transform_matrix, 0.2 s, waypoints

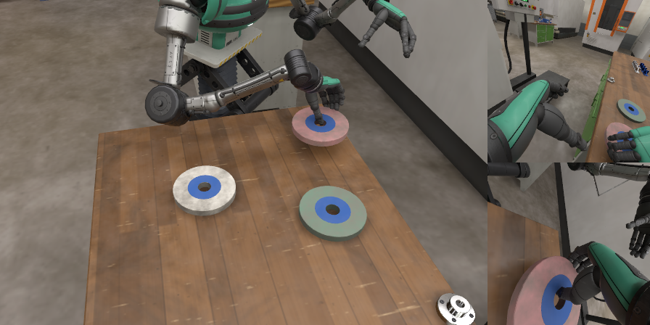R 425 -134 69, 36 9 -93, -13 99 5, 50, tips 16 14 124, 20 80 126, 4 78 125, -12 72 122, -28 74 109. L 501 38 212, 7 -75 -66, -100 -1 -9, 96, tips 15 12 123, 21 -106 124, 4 -106 125, -13 -107 122, -28 -104 102. Camera 698 -986 678, -39 63 -67, 85 53 0
right matrix: -0.925 -0.135 0.356 0.425 -0.108 0.990 0.094 -0.134 -0.365 0.049 -0.930 0.069; gripper: 0.050; thumb: 0.016 0.014 0.124; index: 0.020 0.080 0.126; middle: 0.004 0.078 0.125; ring: -0.012 0.072 0.122; little: -0.028 0.074 0.109
left matrix: -0.060 -0.996 0.072 0.501 -0.664 -0.014 -0.747 0.038 0.745 -0.093 -0.661 0.212; gripper: 0.096; thumb: 0.015 0.012 0.123; index: 0.021 -0.106 0.124; middle: 0.004 -0.106 0.125; ring: -0.013 -0.107 0.122; little: -0.028 -0.104 0.102

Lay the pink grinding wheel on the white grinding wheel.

right matrix: -0.931 -0.048 0.361 0.415 -0.033 0.998 0.047 -0.164 -0.363 0.032 -0.931 0.073; gripper: 0.035; thumb: 0.015 0.051 0.113; index: 0.020 0.057 0.121; middle: 0.004 0.066 0.123
left matrix: -0.061 -0.995 0.073 0.501 -0.664 -0.014 -0.747 0.038 0.745 -0.094 -0.660 0.212
